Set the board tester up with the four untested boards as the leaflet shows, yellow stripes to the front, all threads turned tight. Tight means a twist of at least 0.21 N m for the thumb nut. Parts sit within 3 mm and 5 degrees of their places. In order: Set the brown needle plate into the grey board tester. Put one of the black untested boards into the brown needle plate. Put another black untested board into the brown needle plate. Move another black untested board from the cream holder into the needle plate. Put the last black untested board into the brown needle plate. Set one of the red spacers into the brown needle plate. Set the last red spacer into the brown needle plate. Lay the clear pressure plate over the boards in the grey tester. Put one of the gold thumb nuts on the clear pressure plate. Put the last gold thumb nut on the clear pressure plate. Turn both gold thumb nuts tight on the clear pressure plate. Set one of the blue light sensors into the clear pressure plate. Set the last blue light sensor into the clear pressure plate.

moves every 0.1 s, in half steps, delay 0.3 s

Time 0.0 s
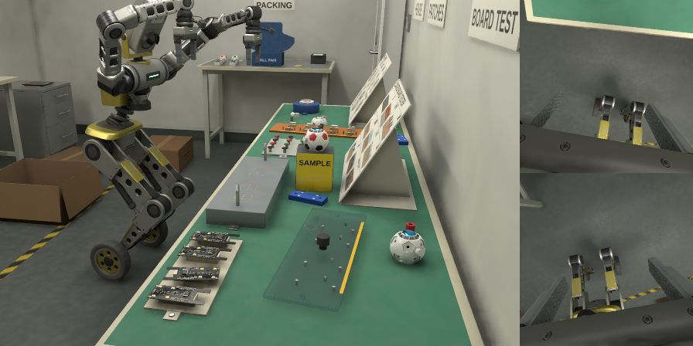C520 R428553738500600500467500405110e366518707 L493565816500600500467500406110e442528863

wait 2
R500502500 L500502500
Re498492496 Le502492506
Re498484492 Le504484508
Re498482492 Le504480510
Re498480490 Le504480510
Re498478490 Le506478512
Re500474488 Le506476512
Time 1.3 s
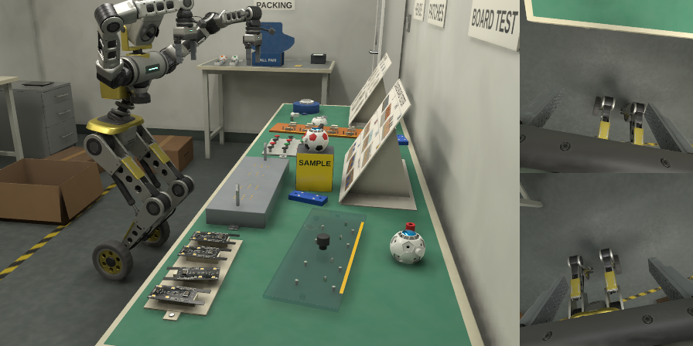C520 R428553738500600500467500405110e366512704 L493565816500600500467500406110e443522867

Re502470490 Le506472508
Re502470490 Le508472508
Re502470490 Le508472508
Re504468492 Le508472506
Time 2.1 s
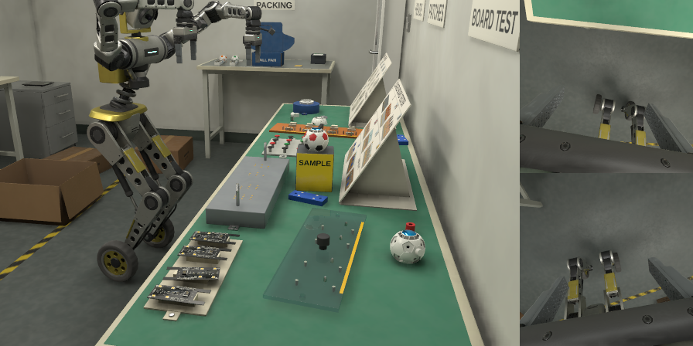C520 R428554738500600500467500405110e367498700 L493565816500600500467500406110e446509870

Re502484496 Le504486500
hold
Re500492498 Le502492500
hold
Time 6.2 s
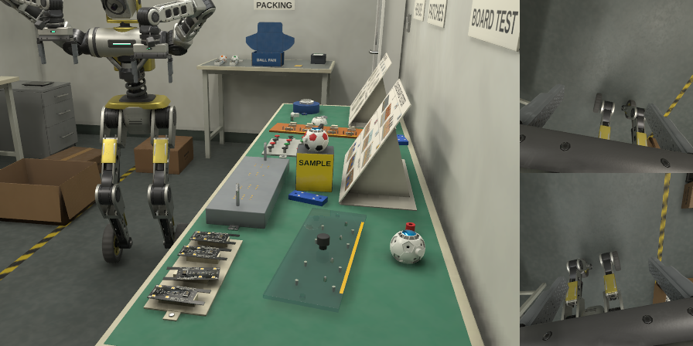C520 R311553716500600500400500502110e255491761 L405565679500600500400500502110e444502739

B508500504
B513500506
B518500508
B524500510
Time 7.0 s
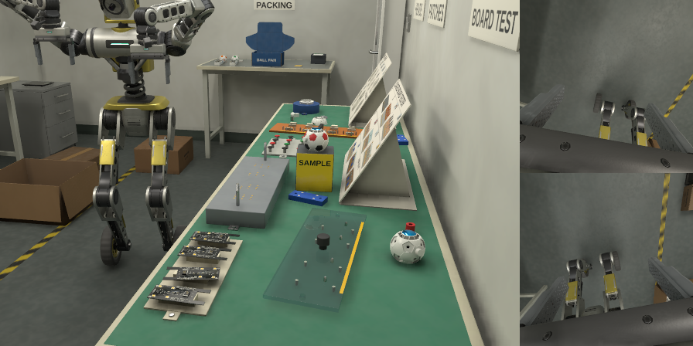C520 R311553708500600500400500501110e255491753 L406565671500600500400500502110e444502731

B546501520
B550501522
R502500498 L502500500 B553501523
B557501525
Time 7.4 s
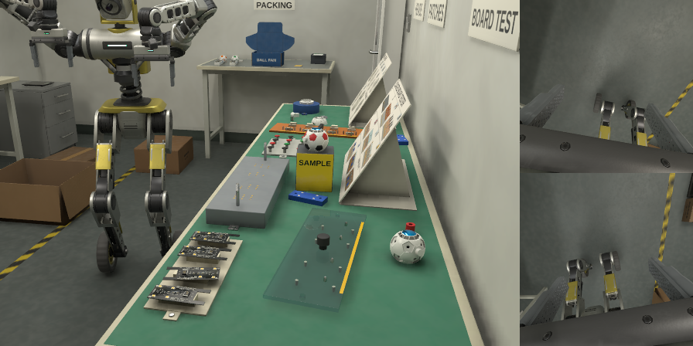C520 R316553690500600500400500496110e258491731 L412565657500600500400500497110e448502719

B560501526
B563501527
B565502528
B567502529
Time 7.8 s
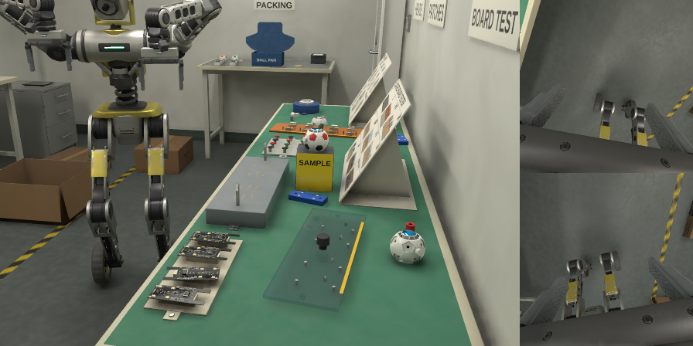C520 R325553664500600500401500489110e263491701 L423565638500600500401500490110e454502703

B569502530
B571502531
B572502532
B573502532
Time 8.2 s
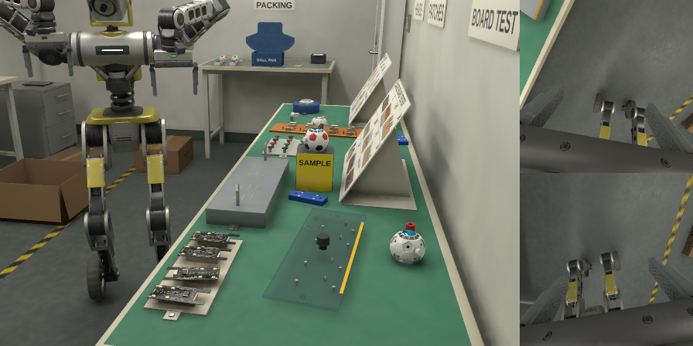C520 R337553633500600500402500481110e273491664 L437565616500600500402500481110e463502683

B573502532
B573502531
B572502531
B572502531
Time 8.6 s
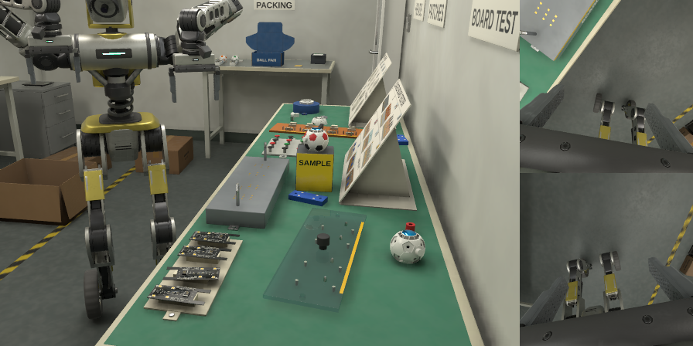C520 R355553600500600500404500471110e288491625 L456565593500600500404500471110e474502662

B571502531
B569502530
B567502529
R500500502 B565502528
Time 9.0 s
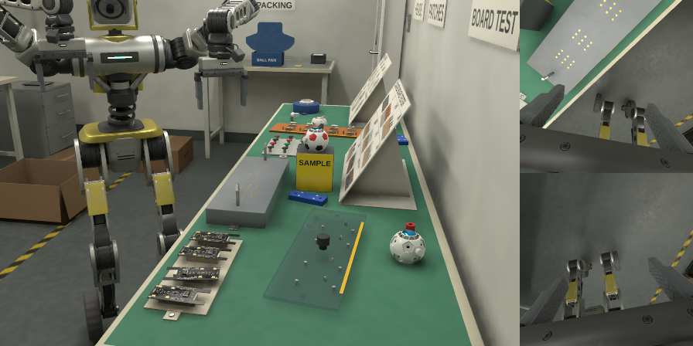C520 R375553568500600500407500462110e306491587 L476565571500600500407500462110e488502642

B562502527
B560502526
B557501525
B553501524
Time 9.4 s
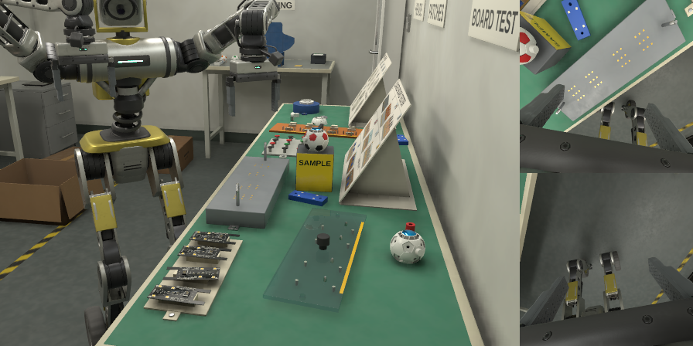C520 R397553541500600500411500454110e326491553 L498565553500600500411500454110e503502625

B549501522
B546501520
B542501518
R498500500 B537500516
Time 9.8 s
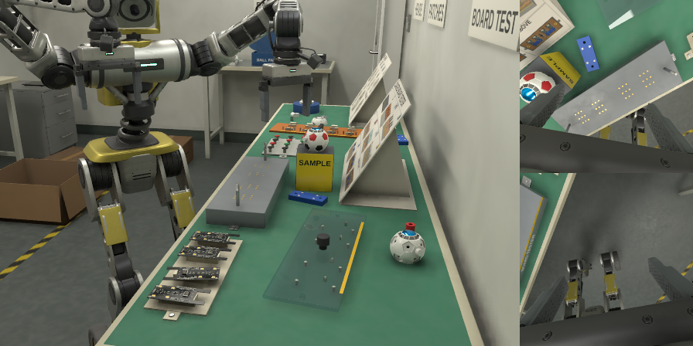C520 R420554517500600500416500446110e351491521 L519565538500600500416500446110e520502609

L498500500 B532500514
B527500512
B523500510
B518500508
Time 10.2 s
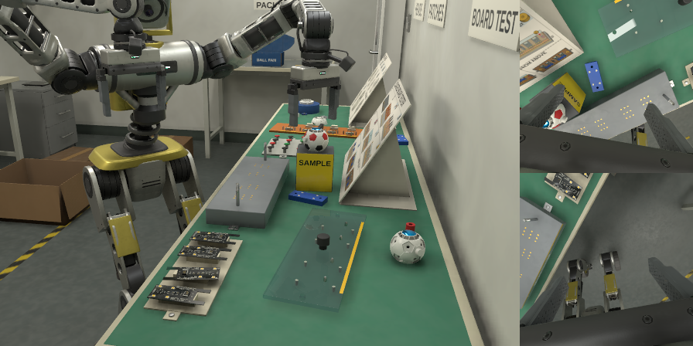C520 R434554504500600500418500442110e362491507 L532565530500600500418500442110e527502602

B513500505
B508500503
hold
hold
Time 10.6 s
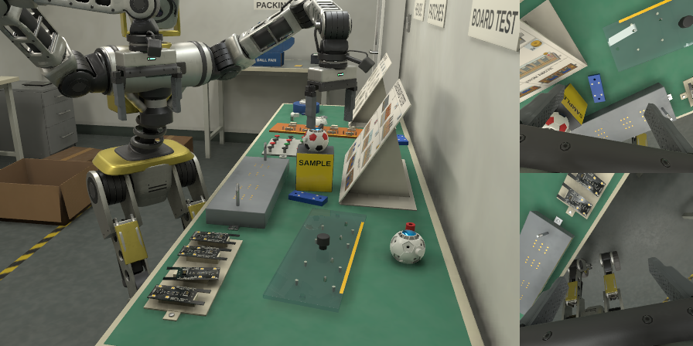C520 R443554497500600500420500440110e371491497 L540565525500600500420500440110e534502597

hold
hold
hold
B500500501
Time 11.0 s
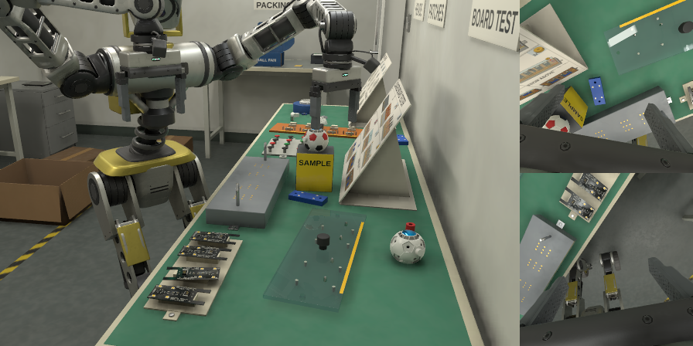C520 R445553495500600500421500439110e373491495 L542565524500600500421500439110e535502596

B499500509
B498500522
L502500502 B496500536
R502500502 B495500548
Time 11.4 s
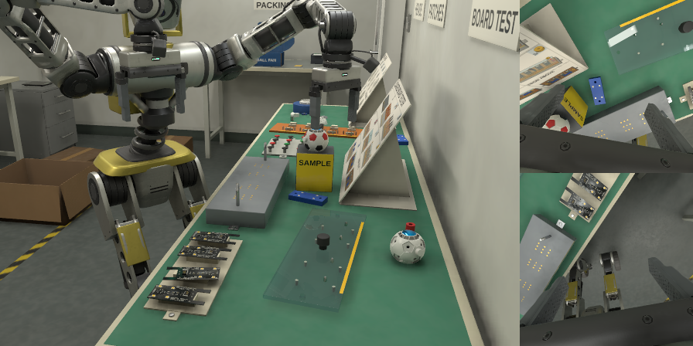C520 R445553495500600500421500439110e373491495 L542565525500600500421500439110e535502596

R502500502 B494500559
L500500502 B493499566
B492499570
B492500571
